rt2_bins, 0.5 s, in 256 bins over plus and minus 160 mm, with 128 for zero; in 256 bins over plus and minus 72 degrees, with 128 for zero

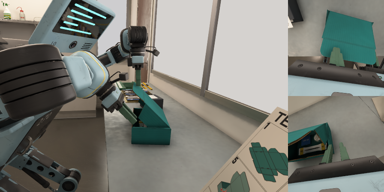R 480 -139 119, 69 0 -72, 0 -100 1, 22. L 494 55 211, 7 -1 -100, 0 -100 1, 0. Base. Camera 497 -709 351, 3 97 -25, 100 -2 5

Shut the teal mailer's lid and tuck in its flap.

0 193 120 138 127 167 127 115 109 128 99 128 128 128 255 128 128 128
